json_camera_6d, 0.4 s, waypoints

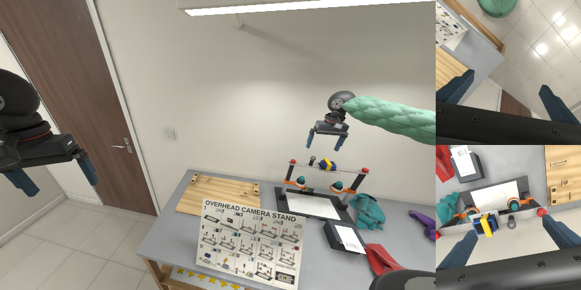R 492 8 685, 1 86 51, -97 -11 19, 110. L -371 96 350, 0 87 50, -96 14 -25, 110. Base. Camera 796, 0 -87 -50
{"right": {"position": [0.492, 0.008, 0.685], "rotation": [-0.222, 0.501, -0.837, -0.975, -0.108, 0.195], "gripper": 0.110}, "left": {"position": [-0.371, 0.096, 0.350], "rotation": [0.291, 0.478, -0.829, -0.957, 0.144, -0.253], "gripper": 0.110}, "base": [0.000, 0.000, 0.000]}

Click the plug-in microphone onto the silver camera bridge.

{"right": {"position": [0.478, 0.026, 0.620], "rotation": [-0.222, 0.498, -0.838, -0.975, -0.109, 0.194], "gripper": 0.110}, "left": {"position": [-0.371, 0.096, 0.349], "rotation": [0.291, 0.478, -0.829, -0.957, 0.145, -0.252], "gripper": 0.110}, "base": [0.000, 0.000, 0.000]}
